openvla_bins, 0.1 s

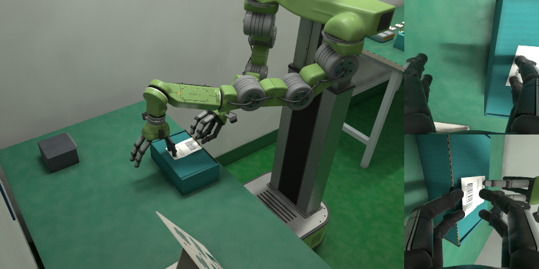R -12 6 1477, -64 76 -12, -44 -49 -75, 21, tips 19 -19 146, 18 19 147, -18 19 146, -18 -19 146. L -171 76 1404, -12 82 56, 84 -22 50, 126, tips 19 73 147, 18 -74 147, -18 -74 146, -18 73 147. Base. Camera 1830, 1 -79 -62

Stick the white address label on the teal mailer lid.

128 128 128 128 128 128 43 128 128 128 128 128 128 128 128 128 128 128 128 128 128 128 128 128 128 234 127 128 128 128 128 128 128 128 128 128 128 128 128 128 128
